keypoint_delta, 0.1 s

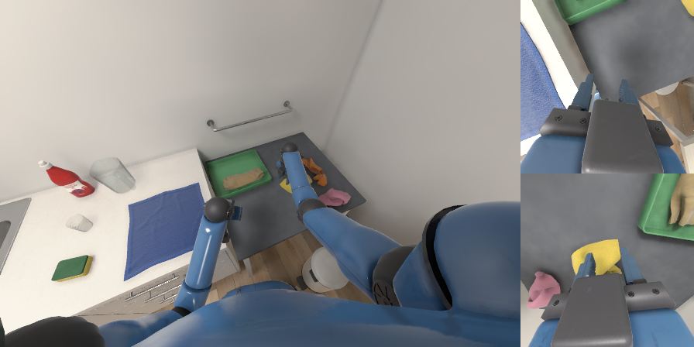R 132 775 564, 0 100 0, -68 0 73, 48. L -113 673 313, 5 93 37, 99 0 -14, 48. Base. Head -10 52. Camera 1635, 0 79 61, 100 0 0

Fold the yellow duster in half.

R505519501500499498502499500 L500500500 B500500500
